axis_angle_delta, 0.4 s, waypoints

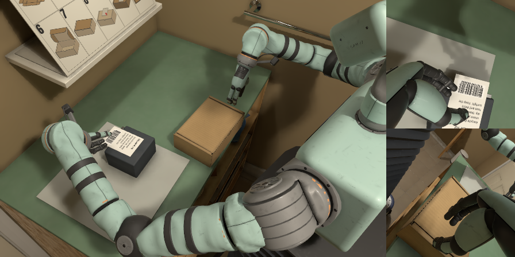R 414 -135 948, 0 0 -100, -19 98 0, 31, tips 13 18 105, 18 61 105, 4 61 105. L 573 284 949, 4 -89 -45, -33 -43 84, 31, tips 13 -18 105, 18 -61 106, 3 -61 105. Base. Camera 4 512 1695, 43 -46 -77, -70 -71 3

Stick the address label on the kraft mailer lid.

right position: 0.0 0.0 0.0; gripper: 3.1; thumb: 0.0 0.0 0.0; index: 0.0 -0.1 0.0; middle: 0.0 0.0 0.0
left position: 2.0 3.9 -2.4; rotation: -0.62 0.56 0.55 29.8; gripper: 3.1; thumb: 0.0 0.0 0.0; index: 0.0 0.0 0.0; middle: 0.0 0.0 0.0
base: 0.0 0.0 0.0
